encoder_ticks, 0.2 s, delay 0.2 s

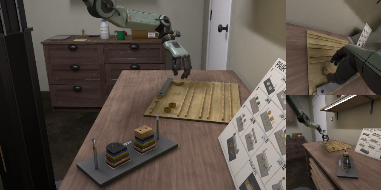R joints -52 32 47 -38 -83 99, 539 387 66, 0 -1 -100, 76 -65 1, 43, tips 20 25 149, 31 87 150, 9 87 150, -13 48 80. Torso joints 826. Base. Camera 737 -925 452, -27 90 -35, 96 28 -2
1455,2412,2585,1621,1099,3170,43,20,25,149,31,87,150,9,87,150,-13,48,80,826,0,0,2048

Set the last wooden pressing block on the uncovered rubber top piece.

1455,2412,2580,1622,1106,3173,43,20,24,149,31,87,150,9,87,150,-13,48,80,826,0,0,2048
